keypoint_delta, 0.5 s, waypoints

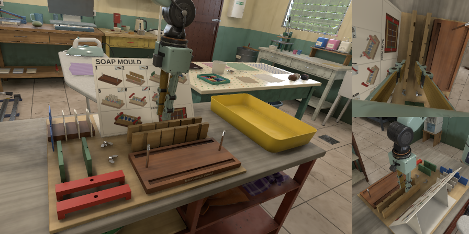R 1 350 736, -2 100 -2, 47 0 -88, 34. Camera 484, 6 45 89, 99 -13 0

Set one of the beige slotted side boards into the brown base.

R518514521505500503506500504
